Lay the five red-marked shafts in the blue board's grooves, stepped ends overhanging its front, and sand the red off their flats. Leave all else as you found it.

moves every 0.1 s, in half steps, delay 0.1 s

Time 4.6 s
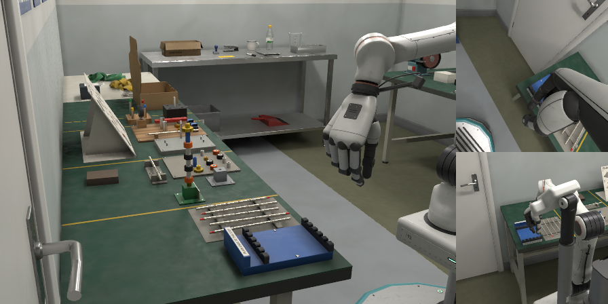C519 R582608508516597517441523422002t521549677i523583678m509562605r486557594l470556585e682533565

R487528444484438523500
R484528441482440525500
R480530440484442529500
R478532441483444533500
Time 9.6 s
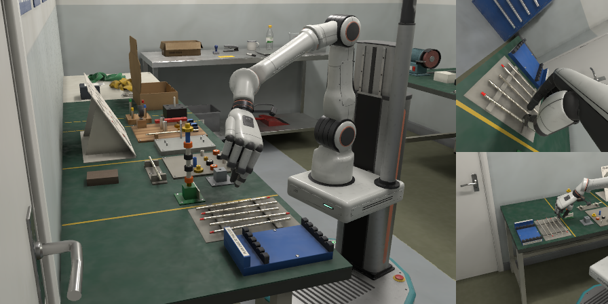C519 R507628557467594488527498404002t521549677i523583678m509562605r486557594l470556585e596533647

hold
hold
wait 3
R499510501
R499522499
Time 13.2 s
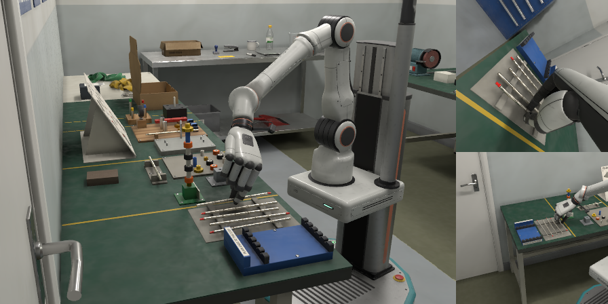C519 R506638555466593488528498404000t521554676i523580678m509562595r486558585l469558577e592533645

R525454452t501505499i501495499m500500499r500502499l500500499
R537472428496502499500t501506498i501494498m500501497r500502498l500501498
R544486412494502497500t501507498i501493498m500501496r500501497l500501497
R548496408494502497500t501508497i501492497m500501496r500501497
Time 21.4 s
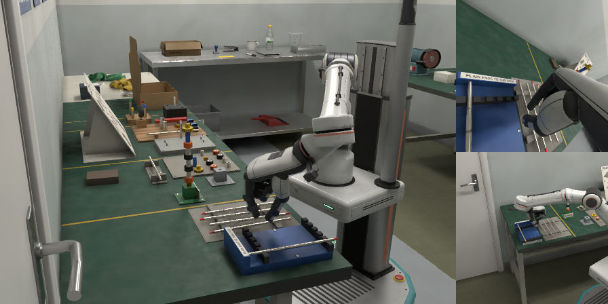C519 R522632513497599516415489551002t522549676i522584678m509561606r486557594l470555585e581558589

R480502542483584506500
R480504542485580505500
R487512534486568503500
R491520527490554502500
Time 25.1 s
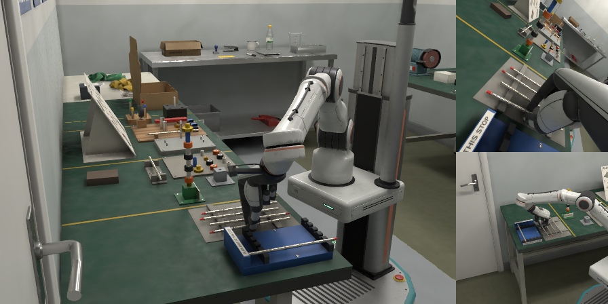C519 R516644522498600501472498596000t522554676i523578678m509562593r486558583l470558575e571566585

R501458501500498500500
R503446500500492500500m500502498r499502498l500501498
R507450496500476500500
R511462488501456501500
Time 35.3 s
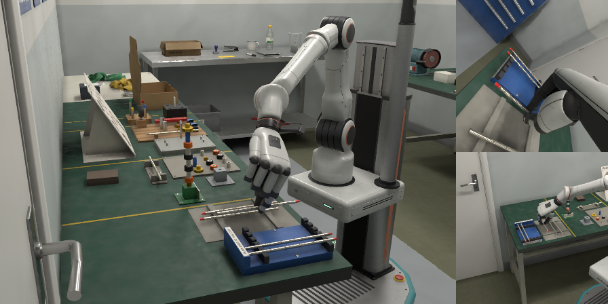C519 R525631518467593484523492403000t521554676i523578678m509564589r486561579l469560572e589534636

R548500428486500498500
R542506435487498499500
R532512451490498499500
R519516468
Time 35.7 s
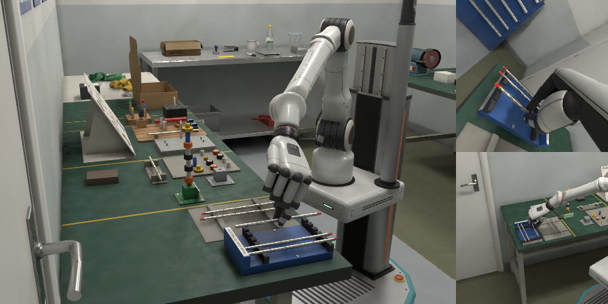C519 R535632503468592477524484404000t521554676i523578678m509564589r485561579l469560572e588535630

R508514483
R503508494
hold
hold
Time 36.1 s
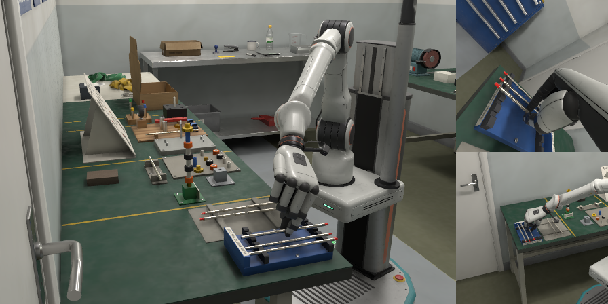C519 R537635499469592476524483404000t521554676i523578678m509564589r485561579l469560572e587536628

hold
R500498503494500497500
R499500501488500495500
R496502502484498496500
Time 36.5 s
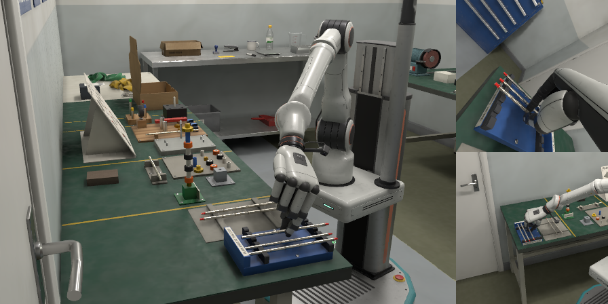C519 R537635499470591473524480405000t521554676i523578678m509564589r485561579l469560572e587536628

R494502500481498496500
R494502500480500495500
R494504500480500495500
R496506502487500496500
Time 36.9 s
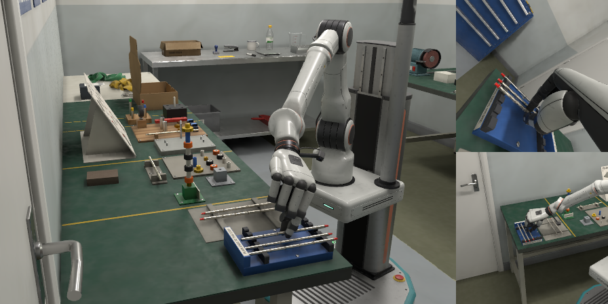C519 R536636498474588461524466409000t521554676i523578678m509564589r485561579l469560572e585536628

R496506502
R499506501
R500506503
hold
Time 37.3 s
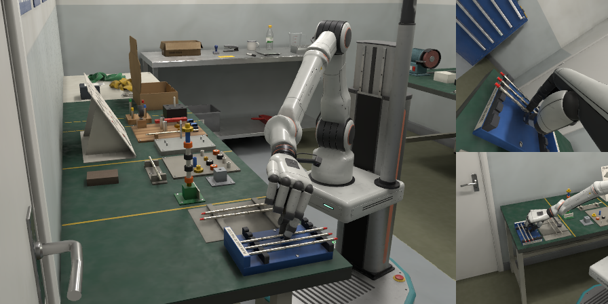C519 R536638497475587457523463410000t521554676i523578678m509564589r485561579l469560572e584536627

hold
Rt501508498i501492498
R500496503t500503499i500497499
R499494504t500499500i500500499
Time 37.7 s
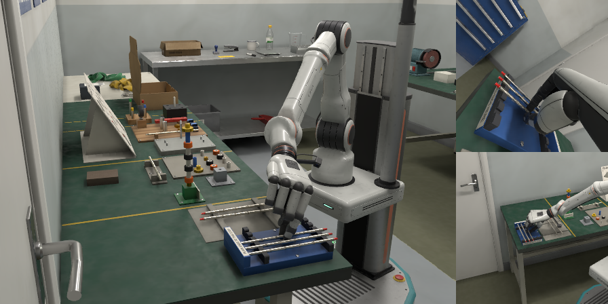C519 R536638498475587457523463410000t521554676i523578678m509564589r485561579l469560572e585536627

R499494504t500499500i500501500
R499490504t500498500i500501500
R499486504t500498500i500502500
R497480506501502499500t500497500i499503500m500500501r500500501l500500501
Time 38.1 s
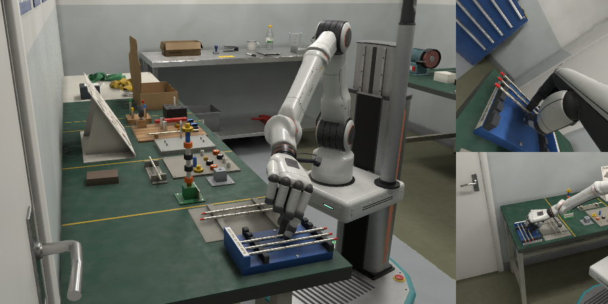C519 R536637498475587457523463410000t521552677i523580678m509564589r485561579l469560572e585536628

R497478506506508497500i499504500m500500503r500499502l500500504
R497482506511512494500m500498510r500497509l501497507
R499486504514514491500m500496509r500498505l501496508
R496490504515514492500m500499509r500498509l501497506
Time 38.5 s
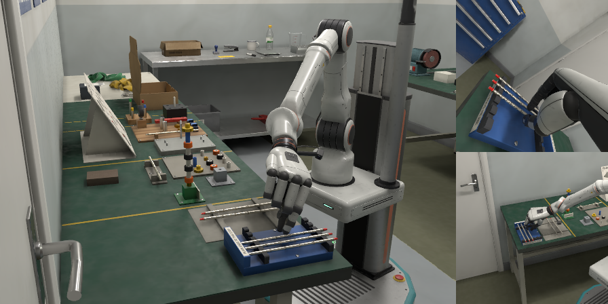C519 R535633499475590464516467407003t521549677i522583678m509563595r486559585l469558578e587535630

R496492504515514492500m499502505r500499507l501500502
R496492504515514492500m499502505l501500502
R496494504515512492500l501500502
R496496504515512492500r500500501
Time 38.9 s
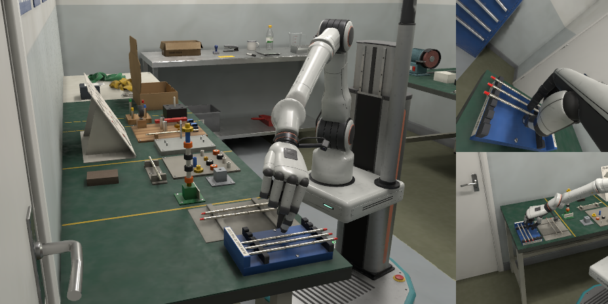C519 R534632500478595477505477403003t521549676i522584678m509563603r486557593l470556582e587536629

R493498504515514492500m500499502l500500502
R493498504518516492500
R495496506521520492500
R492498509521524495500
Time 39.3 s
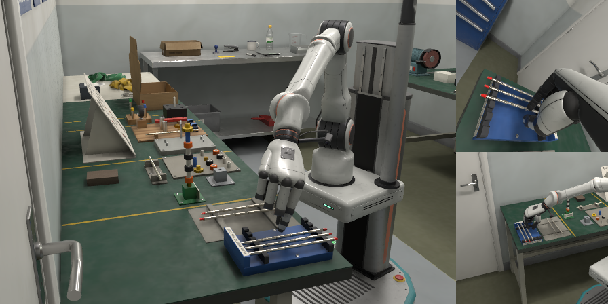C519 R533632501482598491493490401002t521549676i522584678m509562606r486557593l469556584e586537626

R490498510523526496500
R491498513521530501500
R488498516519540506500
R487498520515546511500
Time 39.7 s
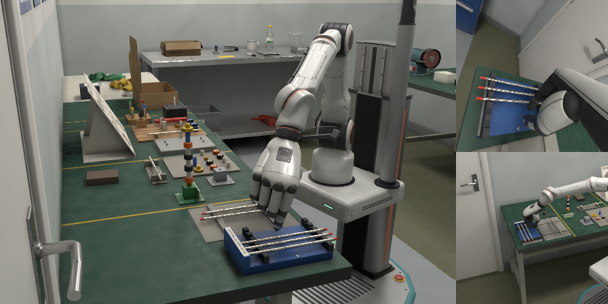C519 R531632504485598510472505404002t521549677i522584678m509562606r486557593l469556584e586538621

R485498525513554512500
R483498527513560515500
R478498529512568517500
R476500535509576519500
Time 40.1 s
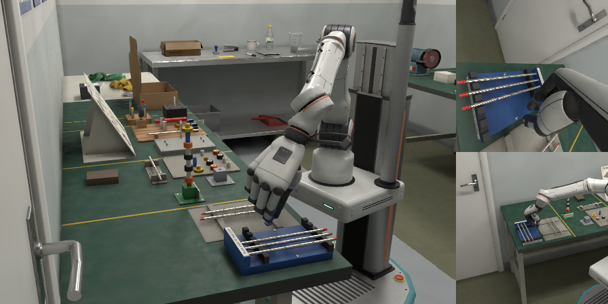C519 R527632510485596525434509426002t521549677i522584678m509562606r486557593l469556584e587540615

R476500538506582520500
R474500539502584518500
R473500541499584518500
R475500542495584517500
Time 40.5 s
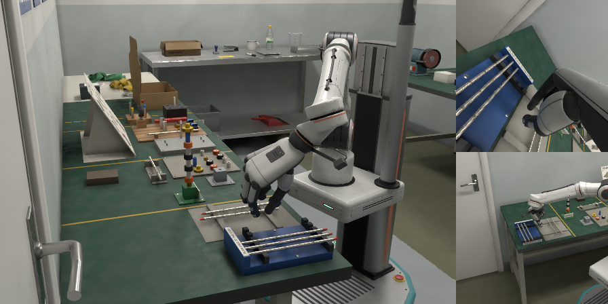C519 R522632518492594532402499478002t521549677i522584678m509562606r486557593l469556584e585546604

R476500543491584516500
R476500546488584516500
R477500545485582513500
R479500546482580513500
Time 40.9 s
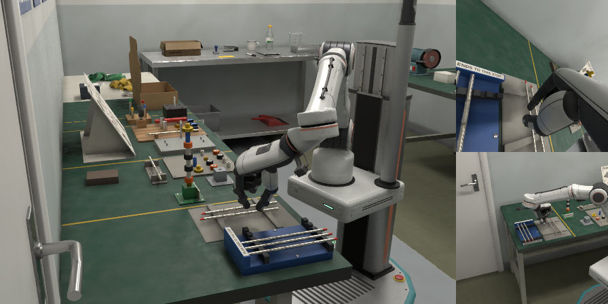C519 R517632525498597525406490534002t521549677i522584678m509562606r486557593l469556584e582550599

R478500547481582512500
R479502546482582511500
R483506542485574508500
R486516536487562505500
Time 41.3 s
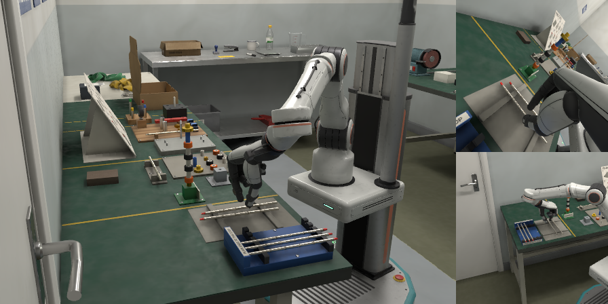C519 R511632533499600509445492583002t521549677i522584678m509562606r486557593l469556584e575553596

R491522527492544503500
R496526516496524502500
R499522507499510499500
hold
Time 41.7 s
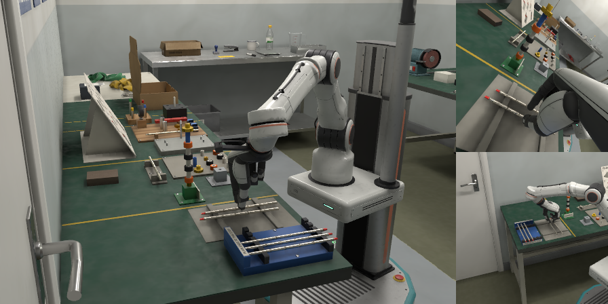C519 R509637538497600502476498597002t521549677i522584678m509562606r486557593l469556584e571555596

hold
hold
hold
R501508501
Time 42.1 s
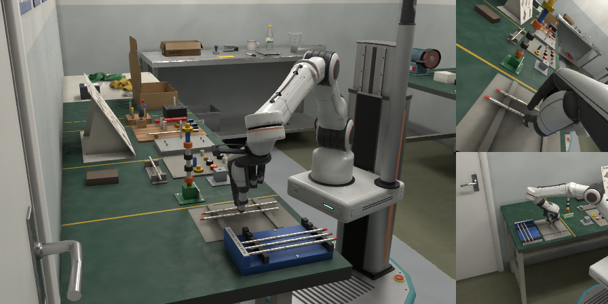C519 R509638538498600502477498597002t521549677i522584678m509562606r486557593l469556584e570556596

R501518501
R501522501
R501518501
R503514503
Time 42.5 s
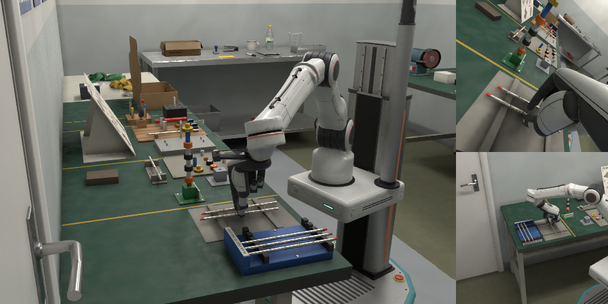C519 R509642538498600502477498597002t521549677i522584678m509562606r486557593l469556584e570557595

R500510503
R500504503
hold
R500498503
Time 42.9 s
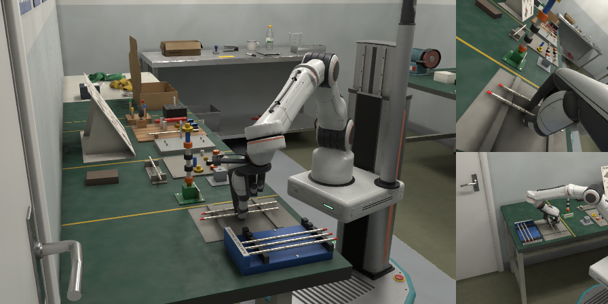C519 R509644538498600502477498597002t521549677i522584678m509562606r486557593l469556584e570557595

hold
Rt500503500i500497500
Rt500505500i500495500
Ri501495500
Rt500505500i501494500
Rt500501499i500498499
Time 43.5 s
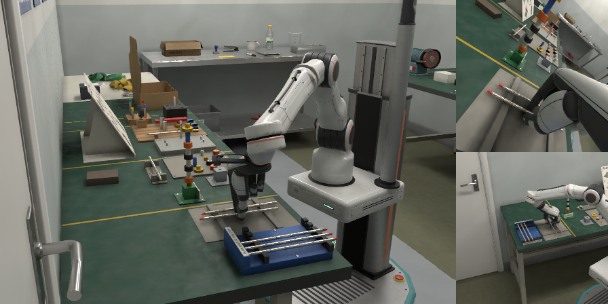C519 R509644538498600502477498597000t521553677i523580679m509562606r486557593l469556584e569557595

Rt501504498i501494498m500500498r500500499l501500499
Rt501508497i501491496m500499495r500500496l501501496
Rt501510497
Rm500500495r500500496l501501496
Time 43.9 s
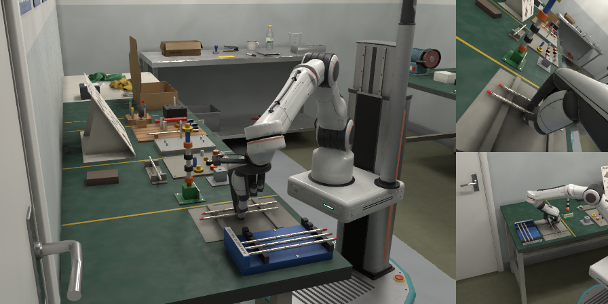C519 R509644538498600502477498597000t521553676i523578678m509562602r486557591l470556582e569557595

Rm500500495r500500496l501501497
Rr500501496l501501497
Rm500500496r500501496l500501497
Rm500500496r500501496l500501497
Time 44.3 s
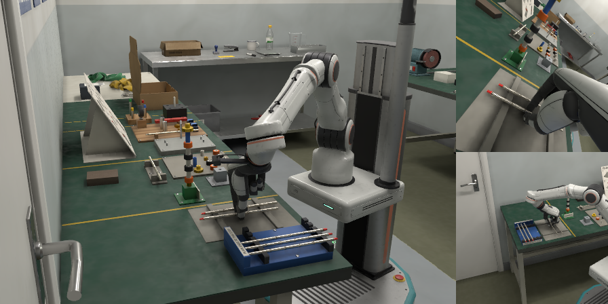C519 R509644538498600502477498597000t521554676i523578678m509562597r486558586l470558578e569557595

R500496503
R500486503m500500496r500501496l500501497
R501474501500498500500m500500496l500501497
R501456501500496500500
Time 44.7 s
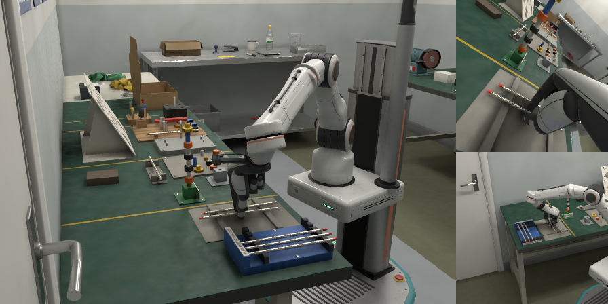C519 R509643538498600502477498597000t521554676i523578678m509562594r486558583l469559575e570557595

R503444500500492500500m500501497r499502498
R507448493500474500500
R514464485501452501500
R518480481501436501500
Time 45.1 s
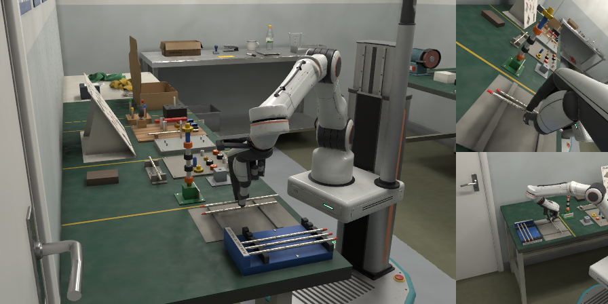C519 R510633537498600502463498593000t521554676i523578678m509563589r486560580l469560573e574552599

R520492478500428500500
R520498478499424499500
R522498477497422500500
R522496477496422499500
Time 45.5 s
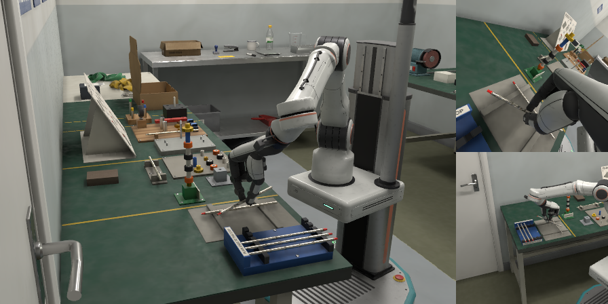C519 R514631532498600502420497560000t521554676i523578678m509563589r486560580l469560573e583543610

R520498475497422497500
R520498475497422497500
R523498475496422499500
R523496475496422499500
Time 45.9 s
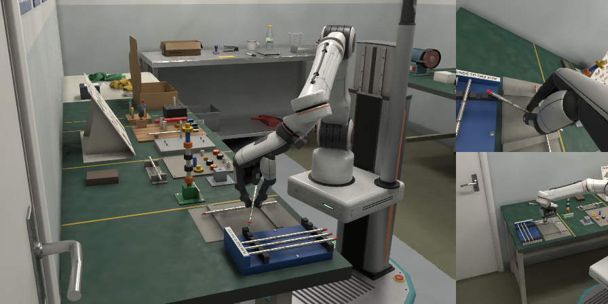C519 R518631527499600501401499514000t521554676i523578678m509563589r486560580l469560573e587538619

R520496475496424499500
R519498477496426499500
R518498481496430499500
R516498482496438499500
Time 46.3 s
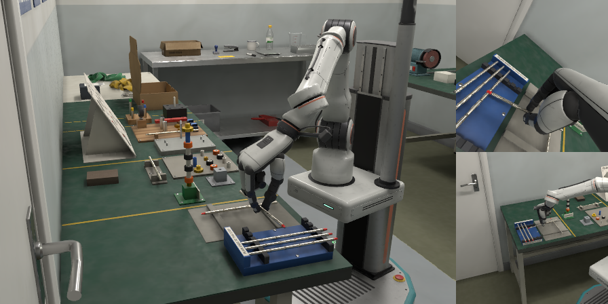C519 R523631520499600501413499452000t521554676i523578678m509563589r486560580l469560573e590535631

R514496483496444499500
R511496485496450499500
R511496485496454499500
R509496487496456499500
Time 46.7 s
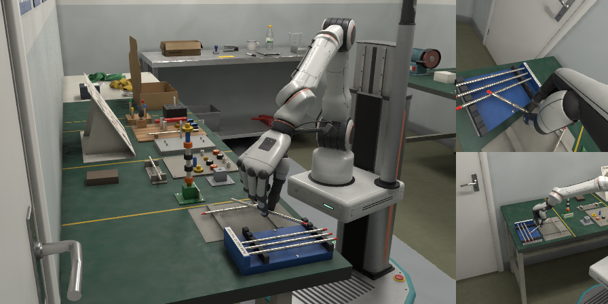C519 R526631516498600500440499420000t521554676i523578678m509563589r486560580l469560573e589535632

R511498488496458499500
R511498488496458499500
R509498487494458497500
R509496487493456496500
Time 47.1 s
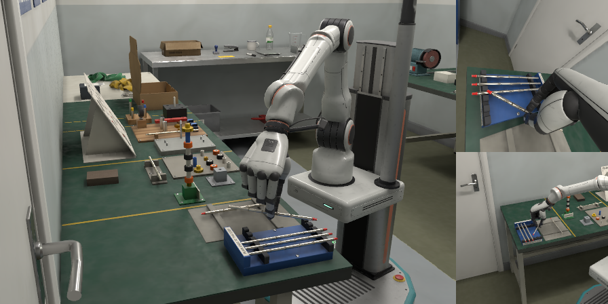C519 R529631513498600498469498405000t521554676i523578678m509563589r486560580l469560573e586535630

R511498488491456497500
R511500488487456499500
R509500487483456498500
R511504485481458496500
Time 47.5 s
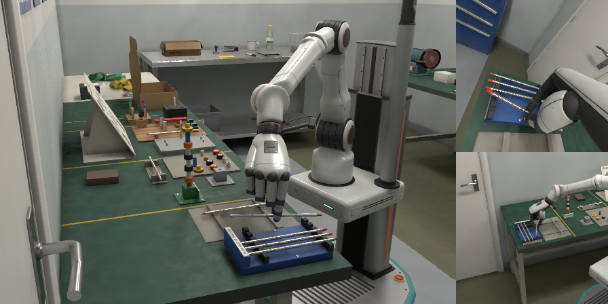C519 R531631510499600492501492400000t521554676i523578678m509563589r486560580l469560573e582537627

R509510484483464495500
R507516484490478496500
R504518487
R503510494
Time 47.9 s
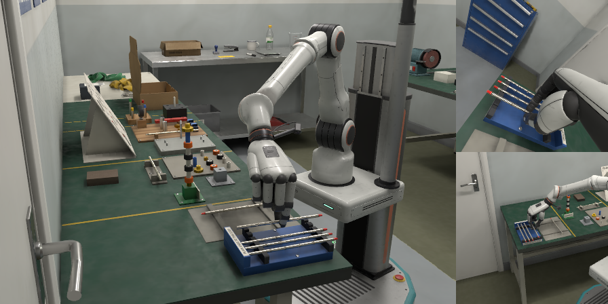C519 R533634505503599483523483404000t521554676i523578678m509563589r486560580l469560573e577539622

R501502501499500499500
hold
R500496503499500499500
hold
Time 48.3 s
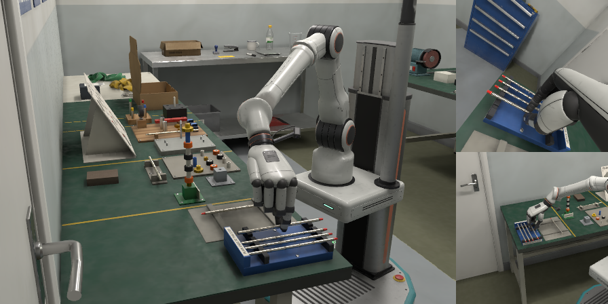C519 R534635505503598483523483404000t521554676i523578678m509563589r486560580l469560573e577539622

R500498503
R500500503494500497500
R499500501487500496500
R497502503479500494500
